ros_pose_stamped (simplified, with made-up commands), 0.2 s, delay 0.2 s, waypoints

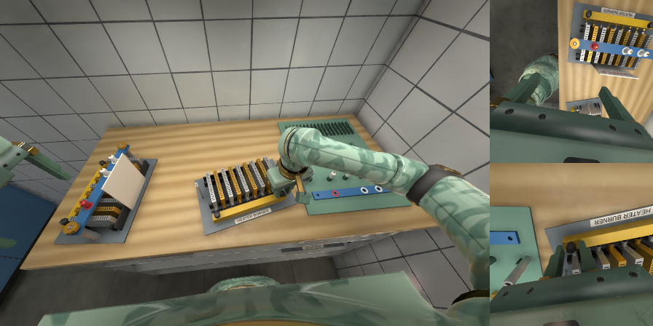R 379 -147 55, 0 0 -100, -24 97 0, 28. L 301 343 248, 1 0 -100, 98 -18 1, 110. Base. Camera 152 -7 516, 61 -6 -79, -10 -100 0
right_pose: {position: {x: 0.3789, y: -0.1468, z: 0.0552}, orientation: {x: -0.122, y: 0.993, z: -0.001, w: 0.001}}
right_gripper: {position: 0.0280}
left_pose: {position: {x: 0.3012, y: 0.3434, z: 0.2483}, orientation: {x: 0.767, y: 0.641, z: 0.005, w: 0.004}}
left_gripper: {position: 0.1100}
base: {forward: 0.0000, left: 0.0000, turn_left: 0.000}

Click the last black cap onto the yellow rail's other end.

right_pose: {position: {x: 0.3780, y: -0.1470, z: 0.0555}, orientation: {x: -0.121, y: 0.993, z: -0.002, w: -0.002}}
right_gripper: {position: 0.0000}
left_pose: {position: {x: 0.3014, y: 0.3431, z: 0.2475}, orientation: {x: 0.767, y: 0.642, z: 0.006, w: 0.005}}
base: {forward: 0.0000, left: -0.0002, turn_left: -0.001}
